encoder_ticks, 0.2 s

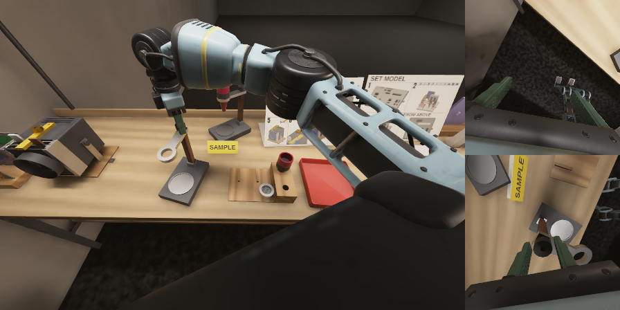R joints 122 4 -92 54 -82 94 -43, 602 -28 1035, -1 0 -100, -100 -5 1, 42. L joints 12 118 20 101 118 -92 19, 412 467 1143, 0 0 -100, 0 -100 0, 110. Torso joints 436. Base. Head -22 48. Camera 170 -30 1344, 61 -25 -75, -38 -92 0
3434,2090,1002,2659,1116,3122,1562,42,2189,3386,2280,3196,3392,1002,2264,110,436,0,0,2048,1792,2600

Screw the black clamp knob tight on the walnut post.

3429,2089,1011,2660,1103,3128,1257,42,2189,3386,2279,3196,3392,1002,2264,110,436,0,0,2048,1793,2600
